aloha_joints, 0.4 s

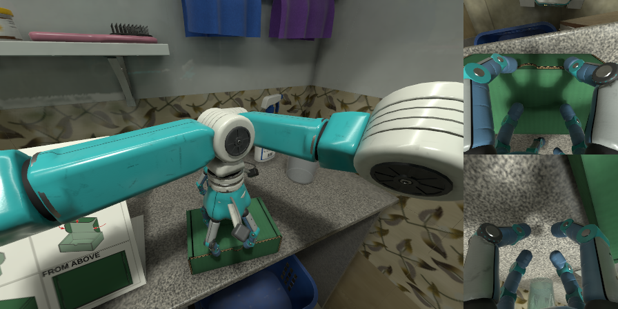R joints 51 4 -36 45 42 -72 -75, 552 -46 61, 11 23 -97, -33 93 18, 35, tips 0 -24 123, 24 0 123, 0 24 123, -24 0 124. L joints 51 -3 -58 66 45 -93 24, 388 -59 86, -5 -1 -100, -73 68 3, 67, tips 0 41 123, 41 0 123, 0 -39 123, -43 0 124. Torso joints 642. Base. Head -12 30. Camera 165 -18 401, 85 -18 -50, -21 -98 0
[0.898, -0.061, -1.011, 1.145, 0.783, -1.617, 0.424, 0.53, 0.000, 0.041, 0.123, 0.041, 0.000, 0.123, 0.000, -0.039, 0.123, -0.043, 0.000, 0.124, 0.898, 0.063, -0.636, 0.784, 0.727, -1.251, -1.309, 0.27, 0.000, -0.024, 0.123, 0.024, 0.000, 0.123, 0.000, 0.024, 0.123, -0.024, 0.000, 0.124, 0.642, 0.000, 0.000, 0.000, -0.209, 0.523]

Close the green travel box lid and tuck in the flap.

[0.870, 0.069, -1.024, 1.458, 0.778, -1.742, 0.543, 0.55, 0.000, 0.041, 0.123, 0.041, 0.000, 0.123, 0.000, -0.041, 0.124, -0.043, 0.000, 0.123, 0.860, 0.200, -0.598, 1.040, 0.764, -1.420, -1.275, 0.27, 0.000, -0.024, 0.122, 0.024, 0.000, 0.123, 0.000, 0.025, 0.123, -0.023, 0.000, 0.124, 0.642, 0.000, 0.000, 0.000, -0.208, 0.523]
